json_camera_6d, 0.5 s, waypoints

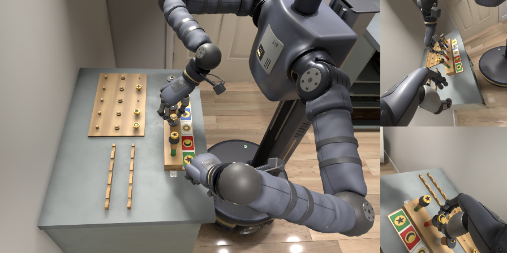R -51 -32 902, -8 62 78, -89 31 -34, 15, tips 15 31 124, 24 61 125, 6 62 125, -10 43 56, -22 42 51. L 40 142 698, -8 63 77, 41 73 -55, 31, tips 15 -24 124, 24 -70 125, 6 -70 125, -10 -40 66, -21 -39 60. Base. Camera 829, 8 -63 -77
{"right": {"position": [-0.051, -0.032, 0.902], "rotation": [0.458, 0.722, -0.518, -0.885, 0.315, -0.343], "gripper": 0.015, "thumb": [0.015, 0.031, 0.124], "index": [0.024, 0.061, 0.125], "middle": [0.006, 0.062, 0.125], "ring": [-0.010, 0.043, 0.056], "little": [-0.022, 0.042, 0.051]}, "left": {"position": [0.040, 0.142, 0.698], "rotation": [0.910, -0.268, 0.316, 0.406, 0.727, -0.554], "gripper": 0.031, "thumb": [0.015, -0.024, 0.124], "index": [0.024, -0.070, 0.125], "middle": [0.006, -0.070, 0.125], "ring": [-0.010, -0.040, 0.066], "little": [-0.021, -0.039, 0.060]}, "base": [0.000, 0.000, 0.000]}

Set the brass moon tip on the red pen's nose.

{"right": {"position": [-0.051, -0.031, 0.905], "rotation": [0.458, 0.723, -0.517, -0.885, 0.317, -0.341], "gripper": 0.025, "thumb": [0.014, 0.026, 0.124], "index": [0.024, 0.067, 0.125], "middle": [0.006, 0.068, 0.125], "ring": [-0.010, 0.043, 0.056], "little": [-0.022, 0.042, 0.051]}, "left": {"position": [0.040, 0.142, 0.698], "rotation": [0.910, -0.269, 0.316, 0.407, 0.727, -0.554], "gripper": 0.030, "thumb": [0.016, -0.024, 0.124], "index": [0.024, -0.069, 0.125], "middle": [0.006, -0.070, 0.125], "ring": [-0.010, -0.040, 0.065], "little": [-0.021, -0.039, 0.059]}, "base": [0.000, 0.000, 0.000]}
